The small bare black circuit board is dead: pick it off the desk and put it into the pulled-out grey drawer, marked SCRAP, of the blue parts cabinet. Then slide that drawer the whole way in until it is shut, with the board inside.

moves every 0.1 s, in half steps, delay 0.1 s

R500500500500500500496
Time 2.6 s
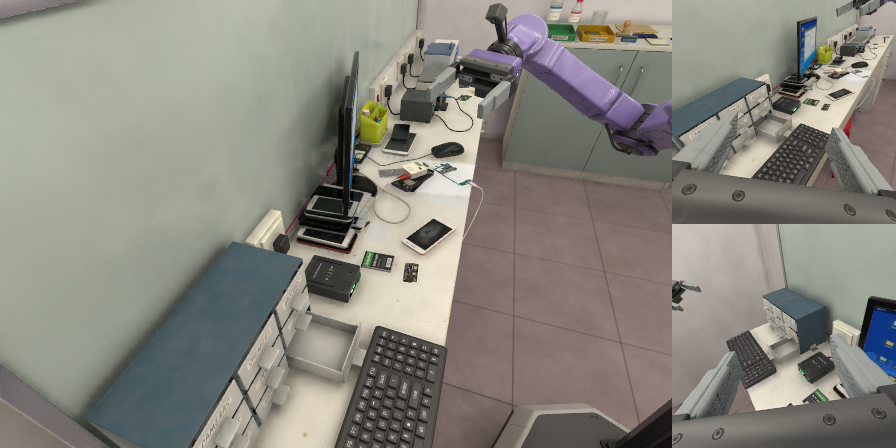C541 R548566405428525436433498574094e658595426 L525582267472521594593530521094e611539181

R499512496503498497500
R493530490507494496489
R485562478514486492500
R478594468523480486491
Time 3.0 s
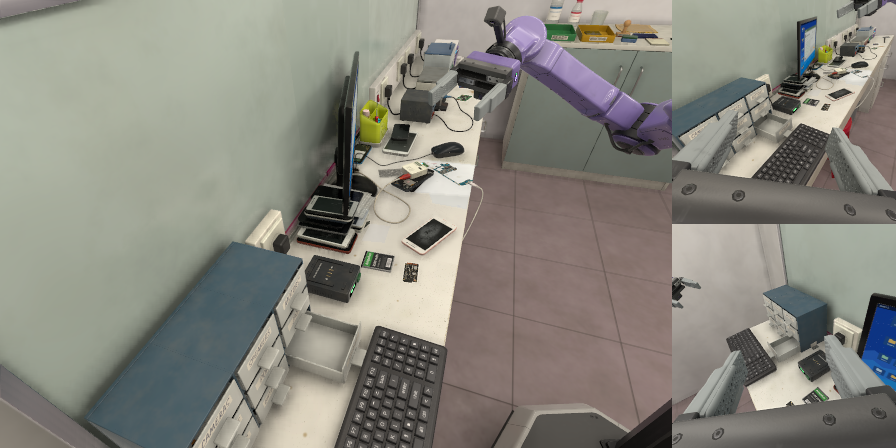C541 R547569404430528435431497573083e658594427 L525582267472521594593530521094e611539181

R473620460529474481500
R470638454532470478492
R469646450534468478500
R469650450536468477491
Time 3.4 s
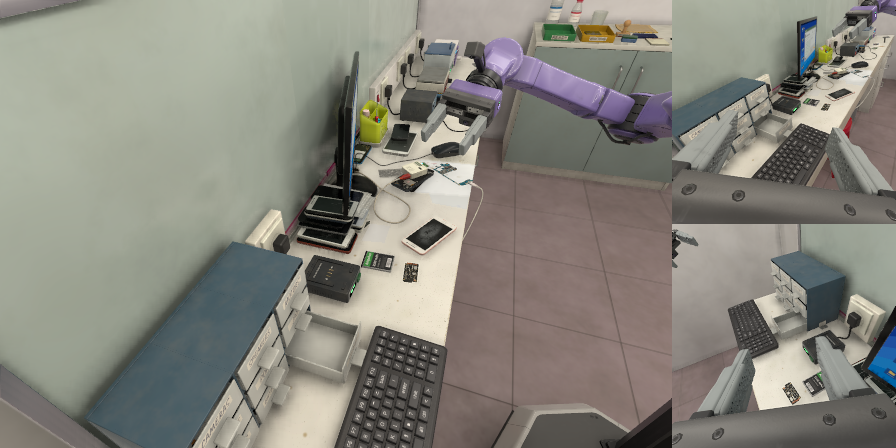C541 R543588397443544431421494561066e654588432 L525582267472521594593530521094e611539181

R469652450536468477500
R469652450536468477492
R471646453534468478500
R473638454533470480500
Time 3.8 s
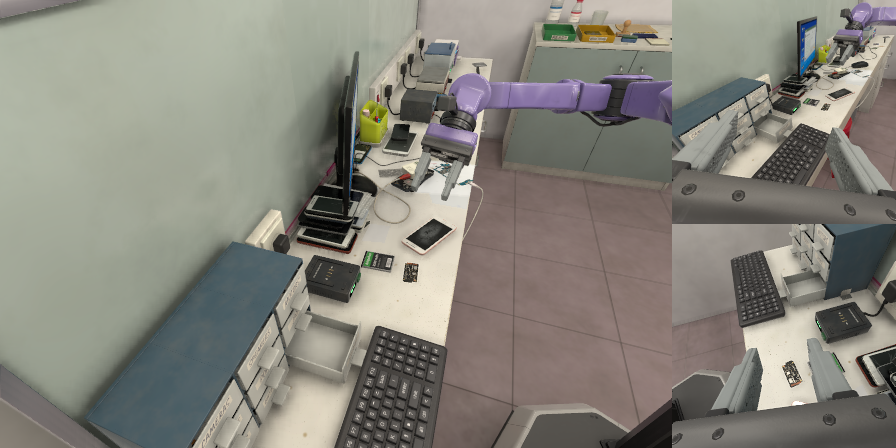C541 R538608390459560432412495548049e646581437 L525582267471521594593530521094e611539181

R477628461532472481500
R479620473530476482500e343320506
R482614481529480484500e335336480
R483602485526482486500
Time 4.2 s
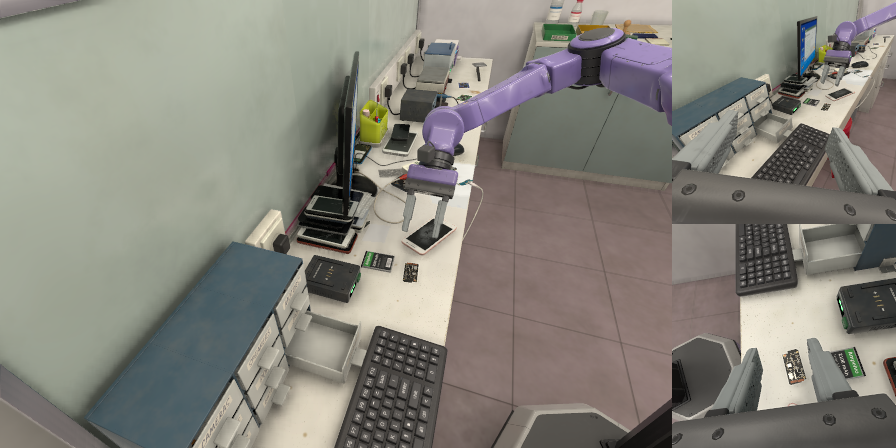C541 R535629384477575438405498532049e621555441 L525582267471521594593530521094e611539181

R485586478520484489500
R489560480513488493500
hold
hold
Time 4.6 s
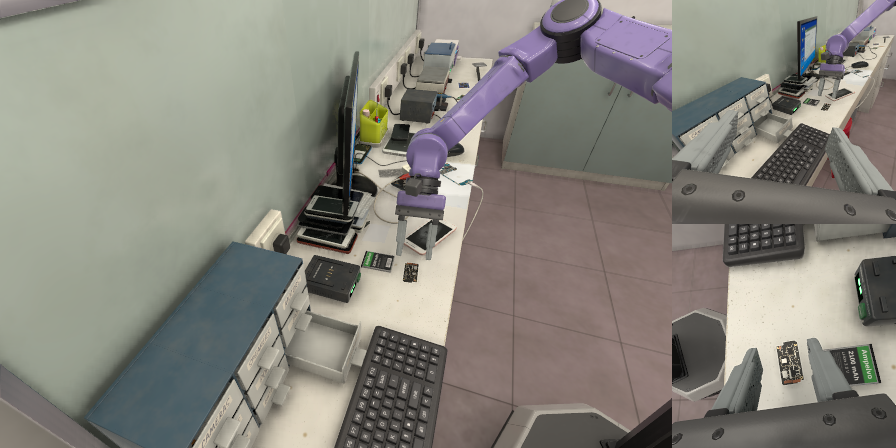C541 R533640382485581444403500525049e607547437 L525582267472521594593530521094e610539181

hold
hold
hold
R499520499
R500538497
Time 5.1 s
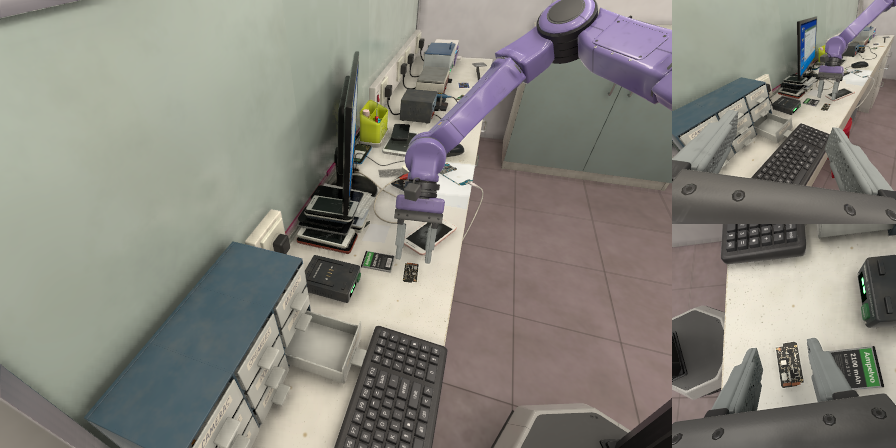C541 R533641381486582444403500525049e605547436 L525582267472521594593530521094e611539181

R500554497
R499558499
R499548499
R499536499
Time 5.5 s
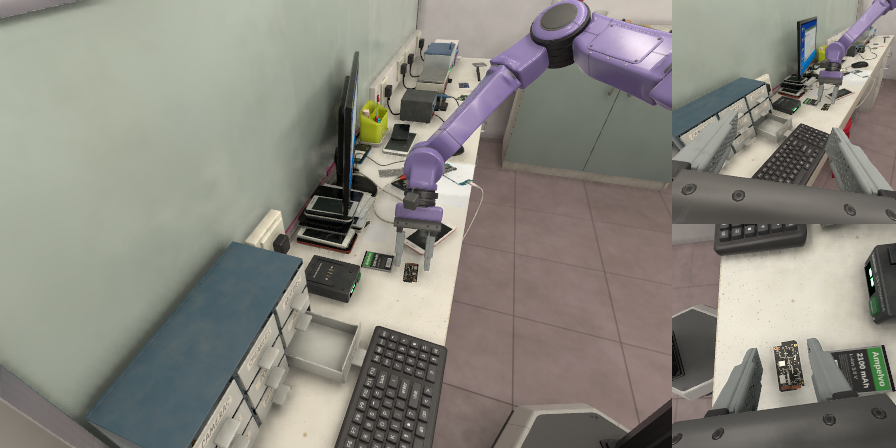C541 R533647381486582444403500525049e602549435 L525582267472521594593530521094e611539181

R500520500
R500510500
hold
R500504500501500499473
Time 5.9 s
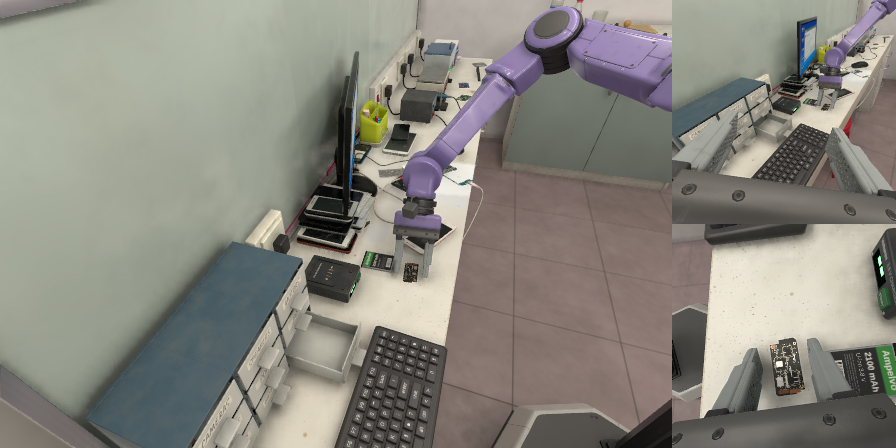C541 R533651381486582444403500525049e600551434 L525582267472521594593530521094e610539181

hold
R500504500
hold
hold
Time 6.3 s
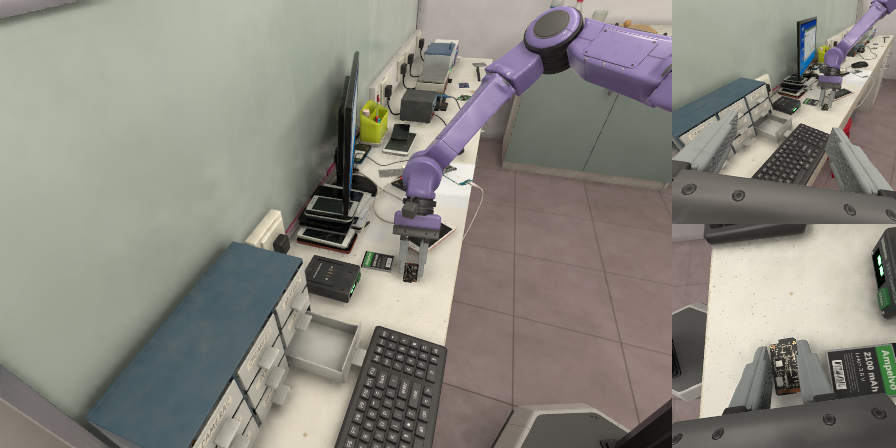C541 R532651381486582444403500525029e600551434 L525582267472521594593530521094e610539181

R500504500500500500492
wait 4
Re501508501
Re508518506
Re520526512
Re521534513
R499490499500504500500
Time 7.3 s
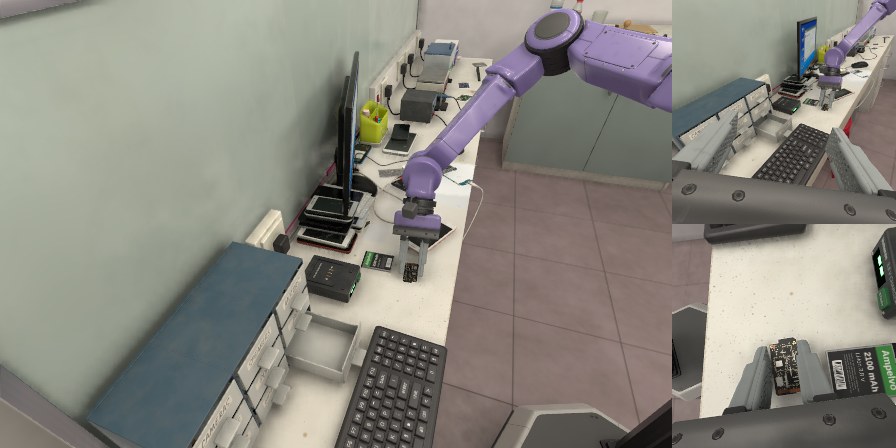C541 R532651381486582444403500524029e601553435 L525582267472521594593530521094e611539181

R496474496500508500500
R489452488500520500500
R482436481500534500500
R474430475500546500500
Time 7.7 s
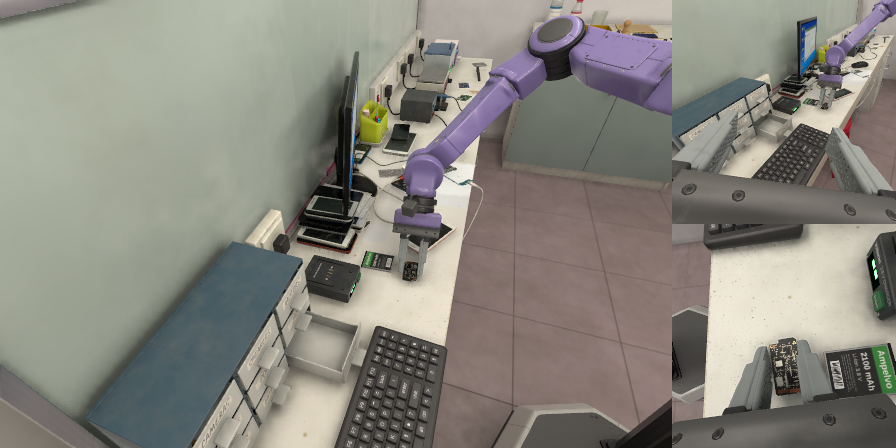C541 R532648381484582445404500528029e604555436 L525582267472521594593530521094e611539181

R470432471500552500500
R464438468500554500500
R463444464499554501500
R459454459499554501500
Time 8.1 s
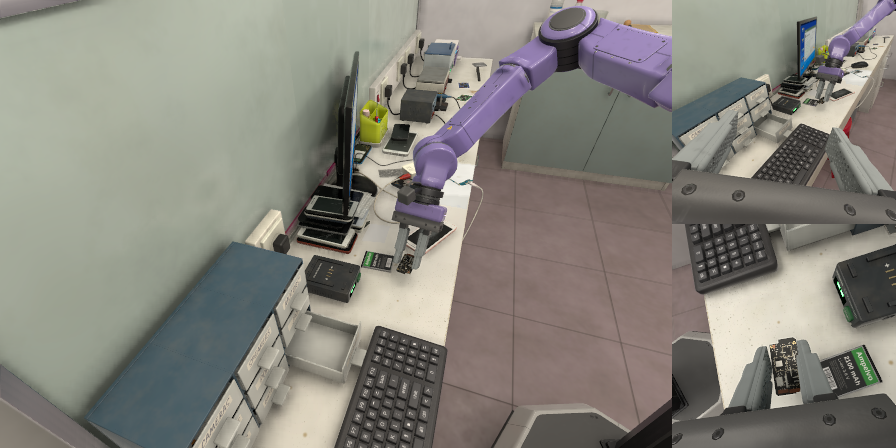C541 R528638377472582451413500550029e608551438 L525582267472521594593530521094e611539181

R456464456499554501500
R452478452500556500500
R448488448499556499500
R445496445499556499500
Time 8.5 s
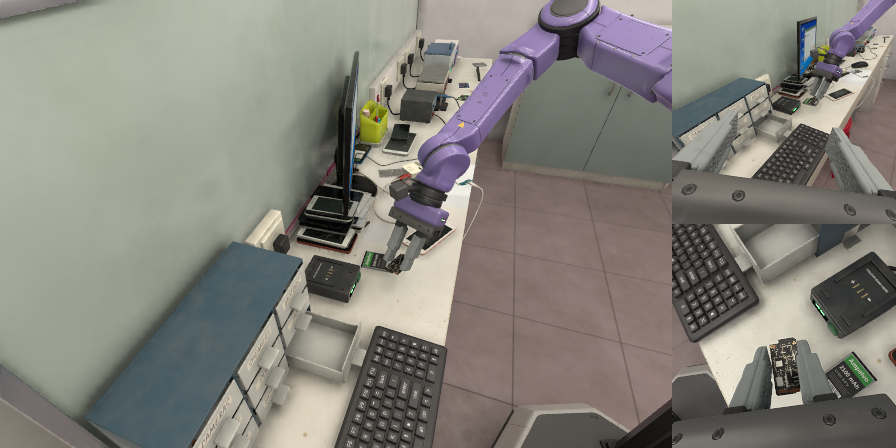C541 R522633371459582461430499572029e603544434 L525582267472521594593530521094e611539181

R445498442499556501500
R443500441499556501500
R443498441497556503500
R441500441497556503500
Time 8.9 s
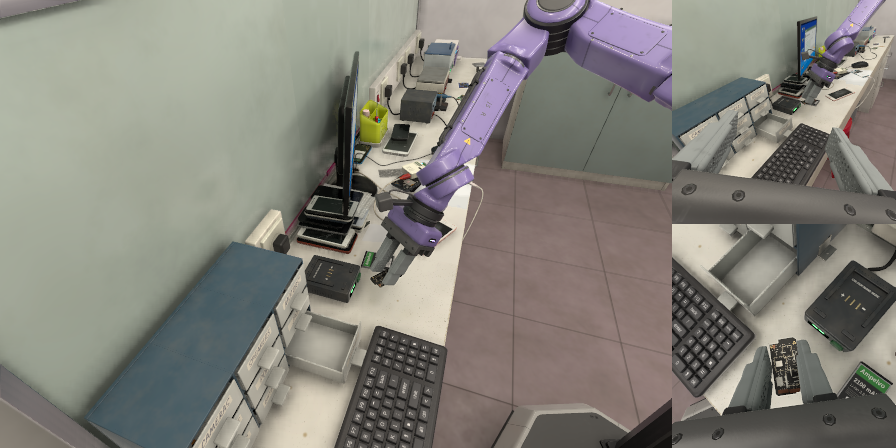C541 R514632363450583474453500588029e591540426 L525582267472521594593530521094e611539181

R443500441499556501500
R442500442500556503500
R445500442501556501500
R446500443500556500500
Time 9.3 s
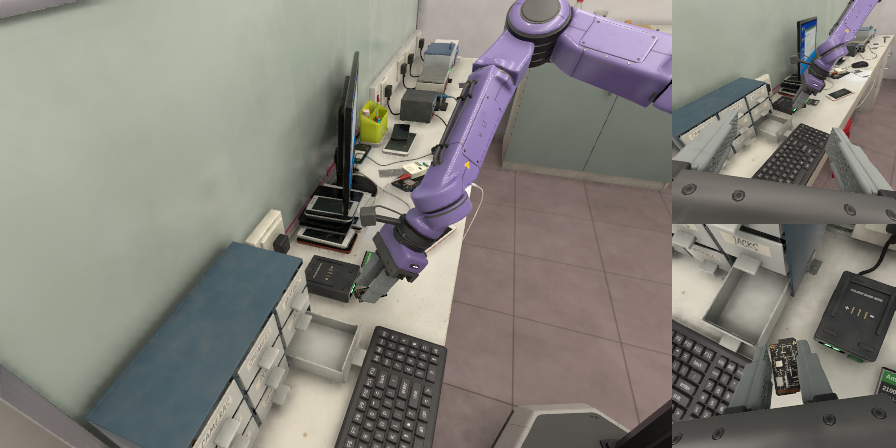C541 R505632354444582488479500598029e579542416 L525582267471521594593530521094e611539181

R448502442500556500500
R448502442499554501500
R449502441499554501500
R453502445499550501500
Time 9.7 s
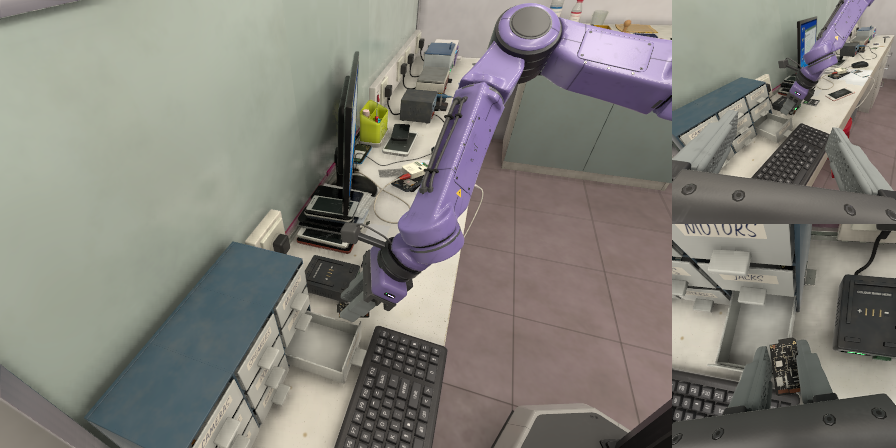C541 R496633345443582507511500599029e567544398 L525582267472521594593530521094e611539181

R459500451500544500500
R471500464501532501500
hold
hold
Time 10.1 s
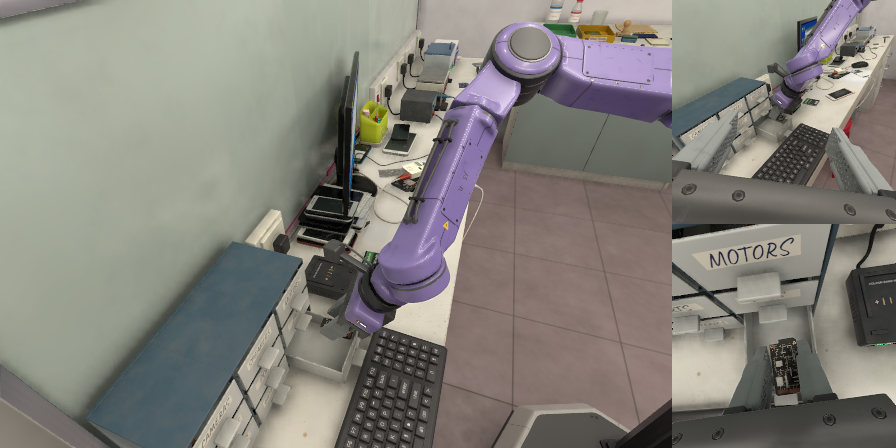C541 R490633338446582519533500594029e563547385 L525582267472521594593530521094e611539181

hold
hold
hold
R494516503
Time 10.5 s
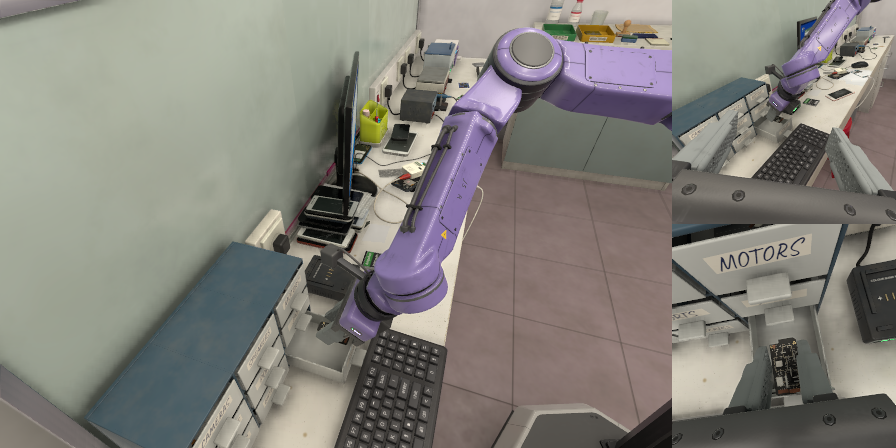C541 R489633337446582520535500594029e563547384 L525582267472521594593530521094e611539181

R490534507
R487558507
R487570507
R490572504
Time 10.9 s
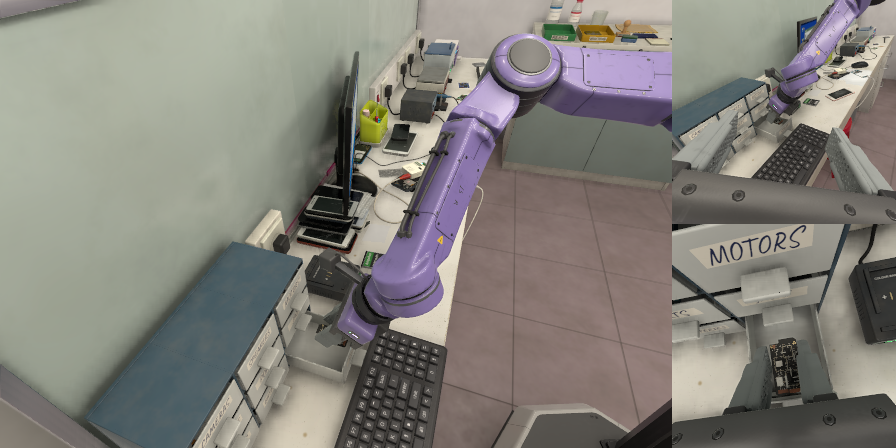C541 R488638338446582520535500594029e562551383 L525582267472521594593530521094e611539181

R493564504
R497548503
R499534501500500500510
hold
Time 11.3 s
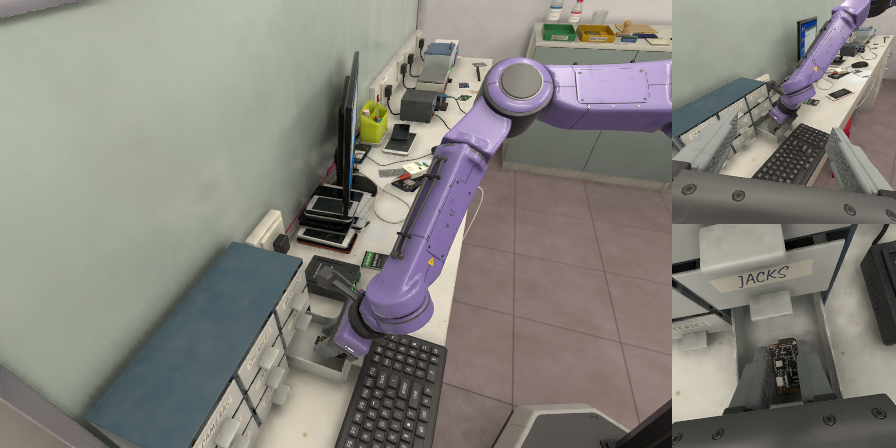C541 R487647338446582520535500594029e561557381 L525582267472521594593530521094e611539181

hold
hold
hold
hold
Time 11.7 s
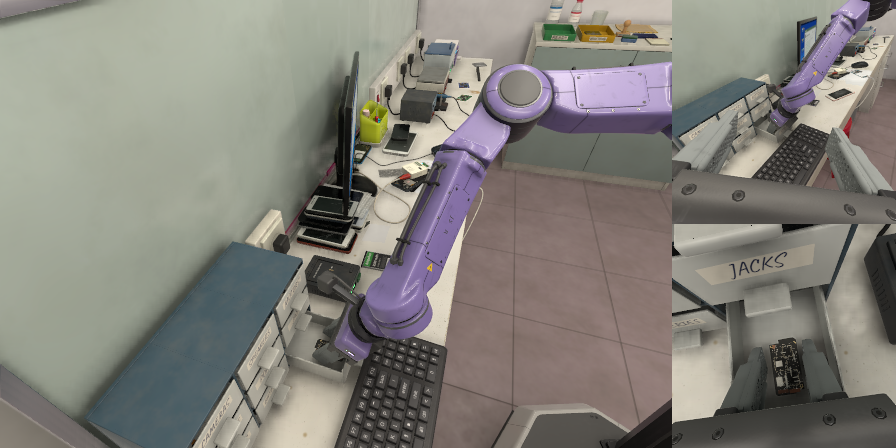C541 R487649338446582520535500594039e561558381 L525582267472521594593530521094e611539181

R503486500499500499500
R504468499
R511444495499500496500
R523426492497500494500
R541422485
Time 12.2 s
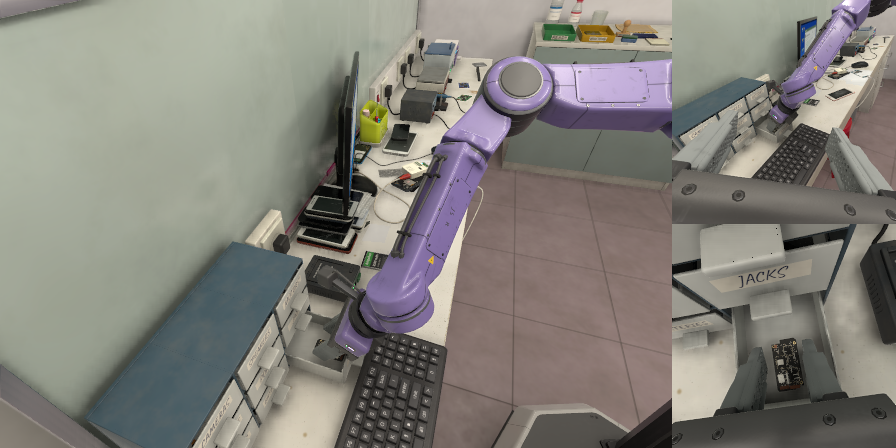C541 R488643338447583520535500594039e562554383 L525582267472521594593530521094e611539181

R560428479497502491506
R577452471
R586478468497502491506
R574512471499500493500
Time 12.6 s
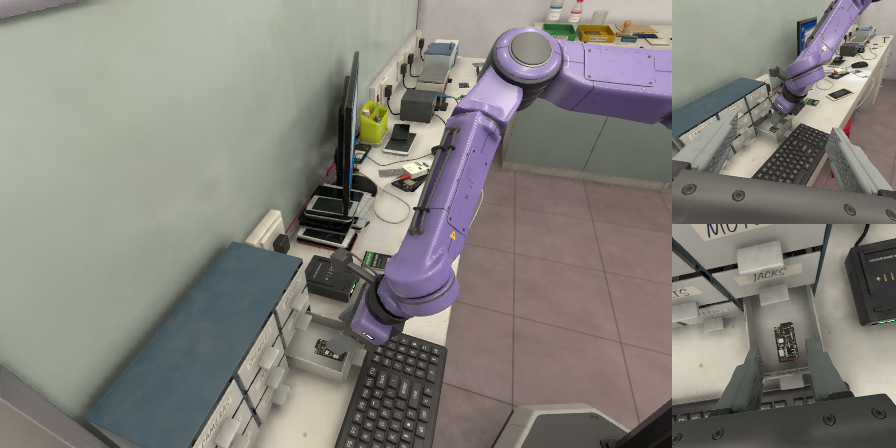C541 R498634334450585519536500593049e563546386 L525582267472521594593530521094e611539181

R553534480499500493500
R529548489
R511550497499500496500
R503536500
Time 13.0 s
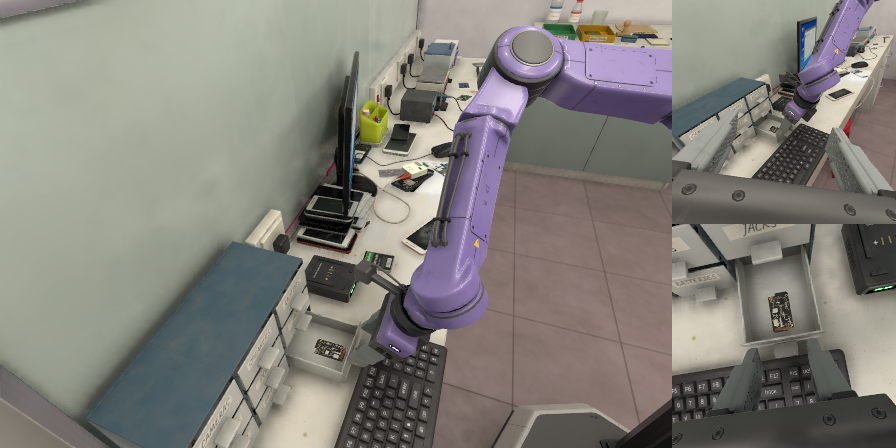C541 R504638332453586518536500593049e563547385 L525582267472521594593530521094e611539181

hold
hold
hold
hold
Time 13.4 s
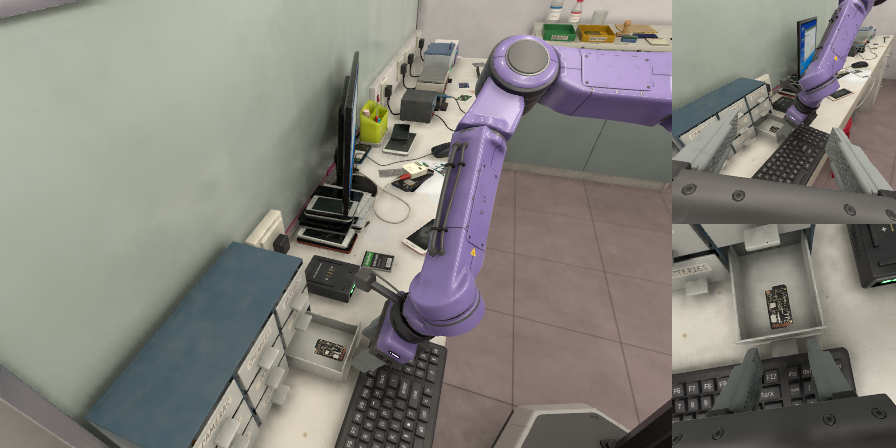C541 R504642332453586518535500593049e562549385 L525582267472521594593530521094e611539181

R490502504
R477502508501500504500
R460502516504500510500
R446502521505500514500
R433502525507500519500
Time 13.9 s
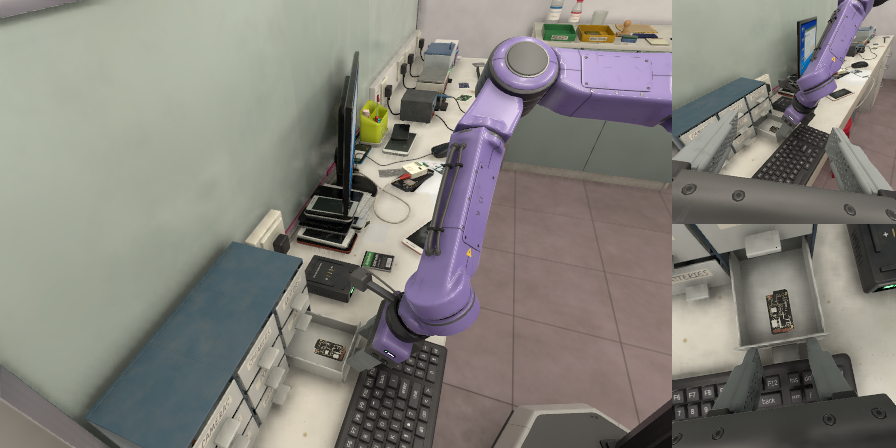C541 R502642332452586518535500593049e562550384 L525582267472521594593530521094e611539181

R424502531507500521500
R421502531508500523500
R421502531509500524503
R429502527509500521500
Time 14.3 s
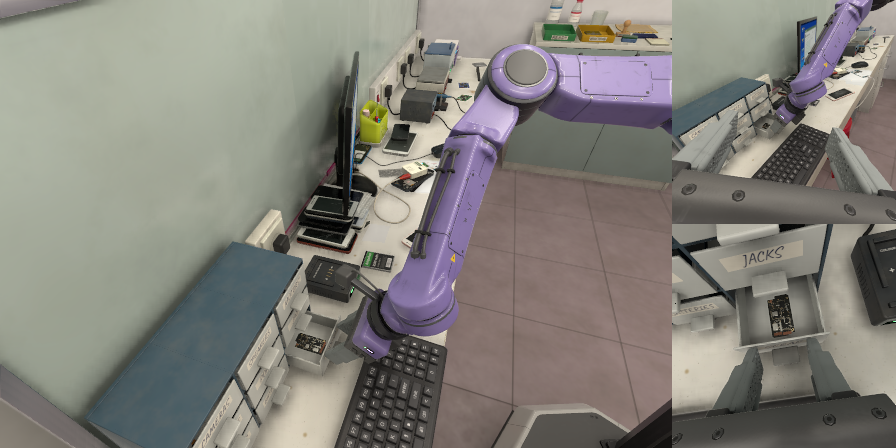C541 R490642337443579522535500593049e562553382 L525582267472521594593530521094e611539181

R439502525507500519500
R454502519504500513500
R469502513
R481502509
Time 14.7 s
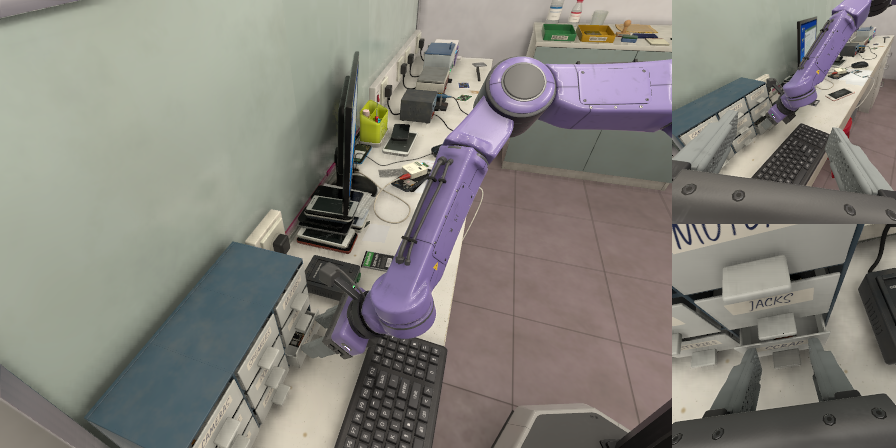C541 R481643340436573524535500594051e561556380 L525582267472521594593530521094e611539181

R487502507
R489500505
hold
R493500504
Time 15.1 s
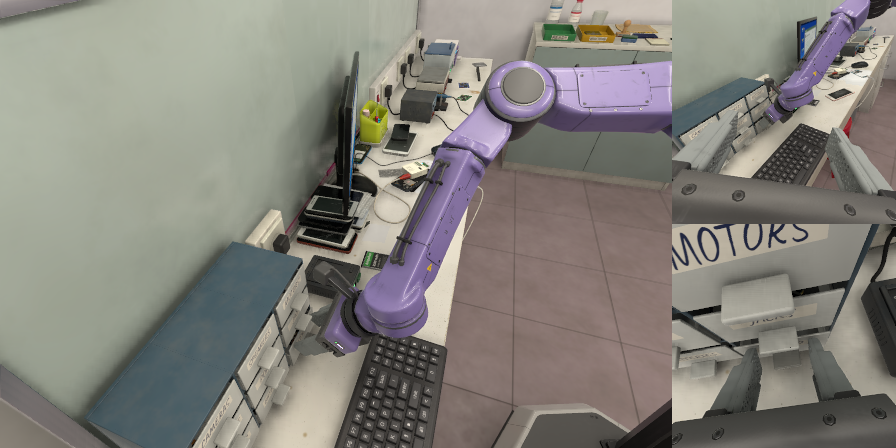C541 R479643341435572525535500594051e561556379 L525582267472521594593530521094e611539181

R493502504
R493502504
hold
R493502504
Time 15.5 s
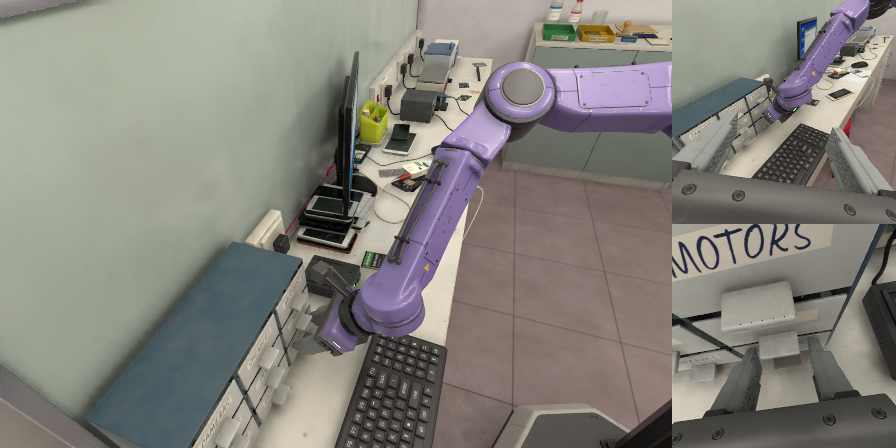C541 R479643341435572524535500594051e561557379 L525582267472521594593530521094e611539181

hold
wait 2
R511496497500500497500
R531488489499500496512
R561468477499500493500
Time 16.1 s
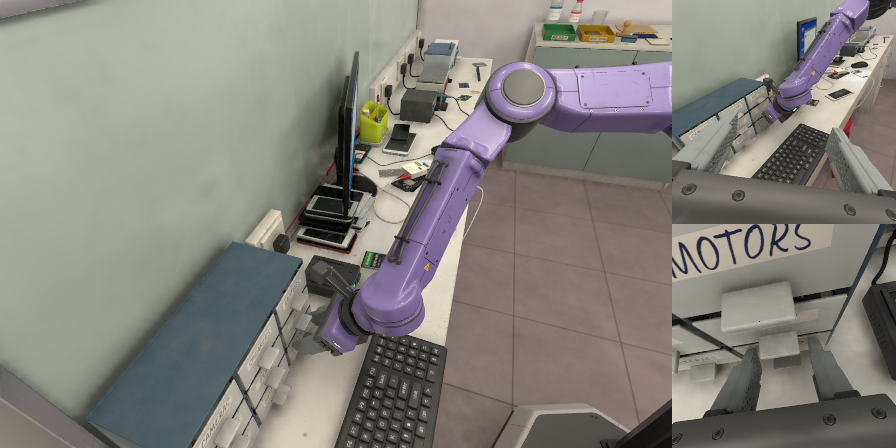C541 R479643341435572525536500593051e561557379 L525582267472521594593530521094e611539181

R587448467496500490526
R599426464496500490500
R599416464496500487510
R581424469497500489500
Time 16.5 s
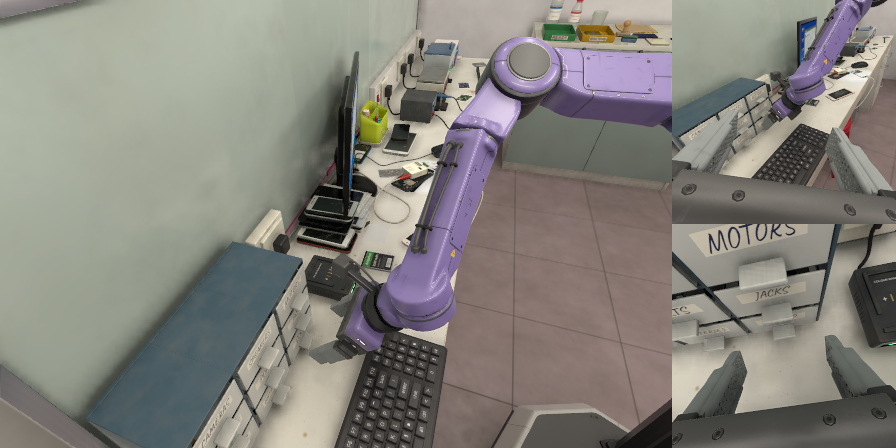C541 R490635337439575523535500594094e562549383 L525582267472521594593530521094e610539181

R564438475496500490500
R541460485
hold
hold
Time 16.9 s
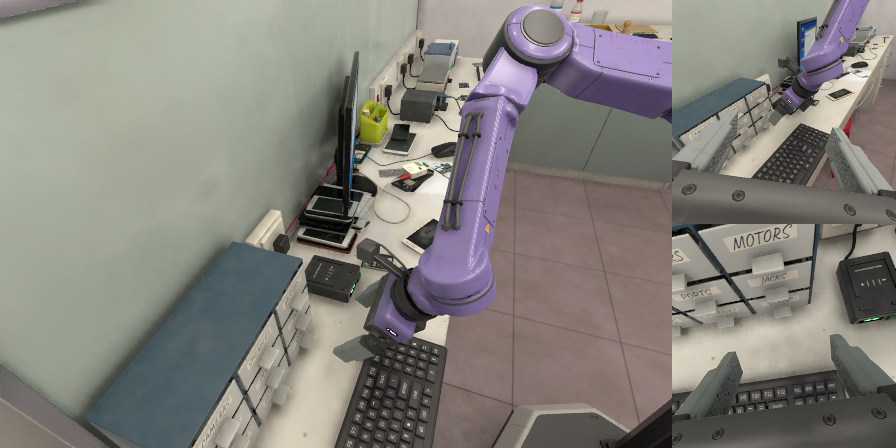C541 R500626333442579522535500594094e564540386 L525582267472521594593530521094e611539181

hold
hold
hold
hold
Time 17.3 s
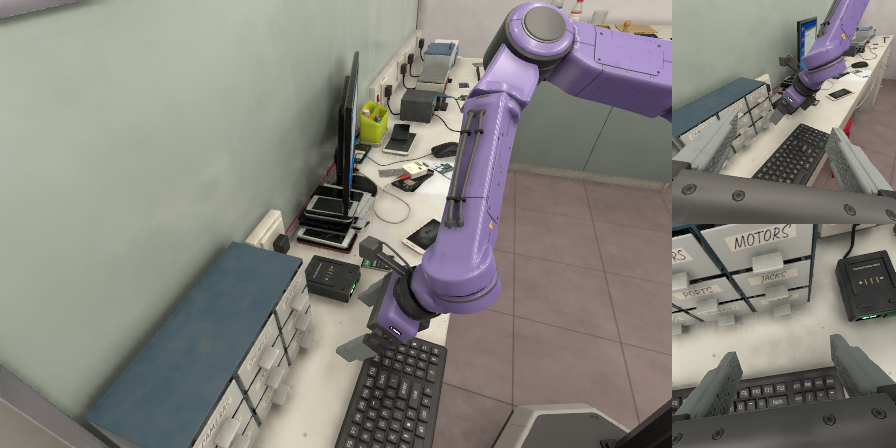C541 R501626333442579521535500594094e564540386 L525582267472521594593530521094e611539181

hold
hold
hold
hold
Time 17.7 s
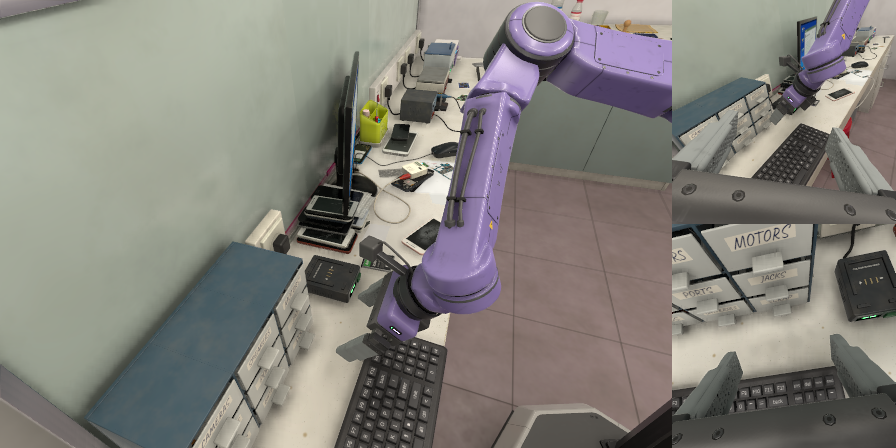C541 R501626333442579522535500594094e564540386 L525582267472521594593530521094e611539181

hold
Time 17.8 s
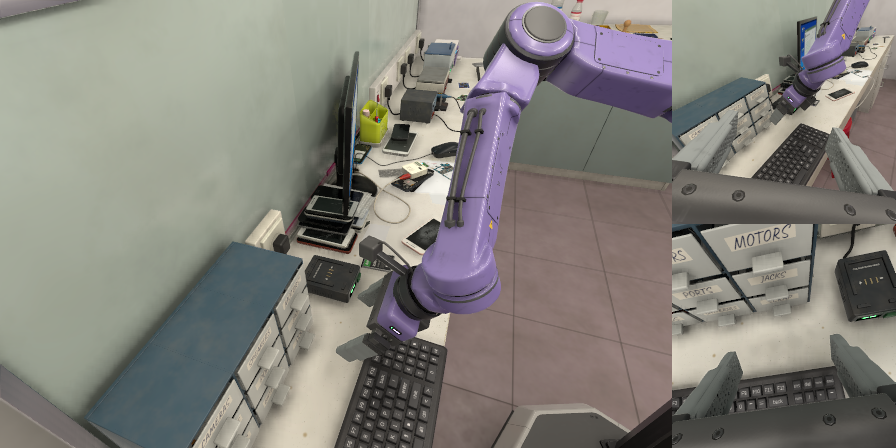C541 R501626333442579522535500594094e564540386 L525582267472521594593530521094e611539181

hold
hold
hold
hold
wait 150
done
